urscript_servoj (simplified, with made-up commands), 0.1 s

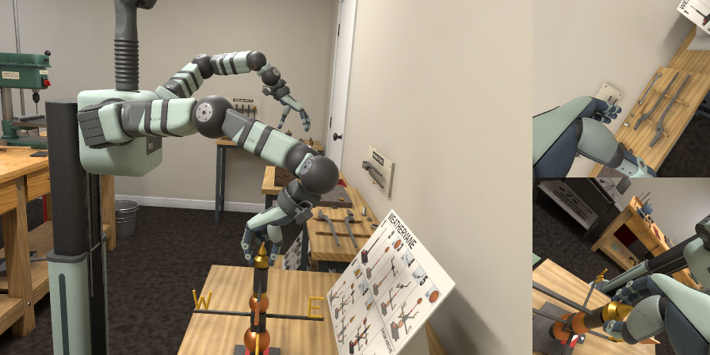R joints 105 16 -20 40 43 -106 126, 474 -450 243, 0 0 -100, -95 30 0, 22, tips 10 21 104, 20 55 105, 5 55 105, -9 37 47. L joints 151 52 42 94 57 -17 -58, 542 333 413, -1 0 -100, -98 17 1, 81, tips 13 10 103, 18 -89 104, 3 -89 105, -11 -90 102. Torso joints 821. Base. Camera 496 -1206 582, -3 97 -23, 100 4 5
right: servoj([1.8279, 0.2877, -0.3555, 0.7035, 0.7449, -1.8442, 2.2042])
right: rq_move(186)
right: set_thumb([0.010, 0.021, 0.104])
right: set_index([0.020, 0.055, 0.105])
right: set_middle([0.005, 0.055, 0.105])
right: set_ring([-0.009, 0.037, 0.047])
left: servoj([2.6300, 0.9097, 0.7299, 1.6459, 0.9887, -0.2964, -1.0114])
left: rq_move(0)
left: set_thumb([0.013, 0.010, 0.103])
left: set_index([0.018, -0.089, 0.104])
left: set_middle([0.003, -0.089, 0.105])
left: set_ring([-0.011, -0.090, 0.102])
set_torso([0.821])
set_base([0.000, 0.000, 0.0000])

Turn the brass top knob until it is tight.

right: servoj([1.8323, 0.2864, -0.3563, 0.7122, 0.7436, -1.8383, 2.1955])
right: rq_move(188)
right: set_thumb([0.010, 0.020, 0.104])
right: set_index([0.020, 0.056, 0.105])
right: set_middle([0.004, 0.055, 0.105])
left: servoj([2.6307, 0.9106, 0.7298, 1.6472, 0.9889, -0.2960, -1.0113])
set_base([0.000, 0.000, -0.0004])
